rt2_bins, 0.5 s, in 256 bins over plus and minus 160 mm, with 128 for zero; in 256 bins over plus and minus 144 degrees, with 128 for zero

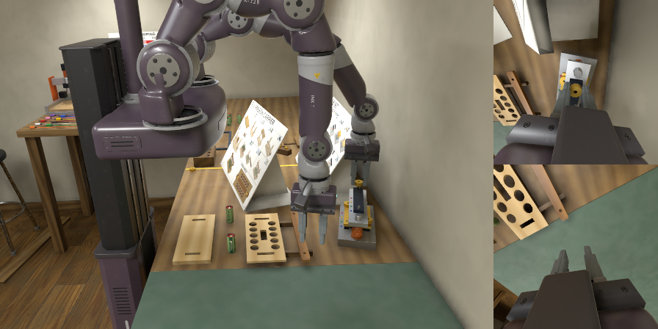R 348 -200 991, 0 0 -100, 97 -25 0, 33. L 533 91 988, 0 0 -100, 97 -25 0, 23. Base. Camera 213 -952 1488, -1 92 -39, 100 0 -3

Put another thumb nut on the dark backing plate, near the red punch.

0 128 128 128 128 128 128 166 128 128 121 128 128 128 221 128 128 128
